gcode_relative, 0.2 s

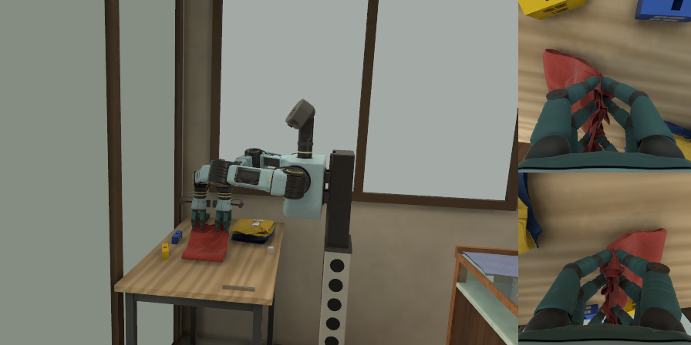R 401 -18 908, -1 6 -100, -2 100 6, 1, tips 18 3 129, 19 19 130, -19 18 129, -19 1 129. L 515 -7 907, 0 6 -100, 20 -98 -5, 0, tips 18 1 131, 19 -14 131, -19 -13 131, -19 4 132. Base. Camera -72 1660 1450, 18 -97 -16, -98 -19 4

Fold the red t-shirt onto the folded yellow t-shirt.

T1 G91 G1 X-1.3 Y7.0 Z13.3 A-0.4 B0.0 C0.7 S0.0
T2 G91 G1 X-0.7 Y7.8 Z13.4 A-0.4 B-0.1 C-0.4 S0.0
